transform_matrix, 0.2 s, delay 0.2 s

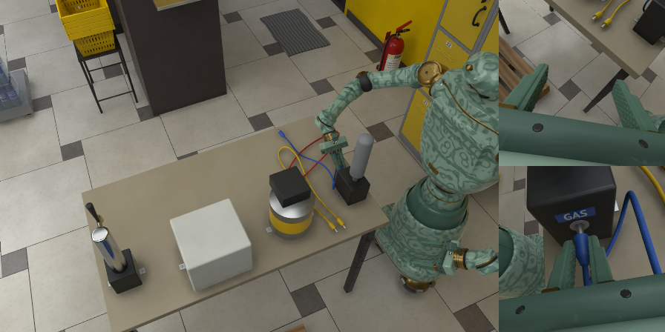R 476 -194 70, 0 78 -62, 100 0 1, 17. L 471 318 171, 48 -67 -57, -81 -58 0, 78. Base. Camera 1248 733 1564, -22 -58 -79, -92 39 -3
right matrix: -0.005 1.000 0.002 0.476 0.624 0.001 0.781 -0.194 0.781 0.005 -0.624 0.070; gripper: 0.017
left matrix: 0.331 -0.812 0.481 0.471 -0.466 -0.583 -0.665 0.318 0.821 -0.004 -0.571 0.171; gripper: 0.078
base: 0.000 0.000 0.000

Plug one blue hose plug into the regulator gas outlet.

right matrix: -0.004 1.000 0.003 0.475 0.622 0.000 0.783 -0.170 0.783 0.005 -0.622 0.071; gripper: 0.000
left matrix: 0.330 -0.812 0.481 0.471 -0.466 -0.583 -0.665 0.318 0.821 -0.004 -0.571 0.171
base: 0.000 0.000 -0.001
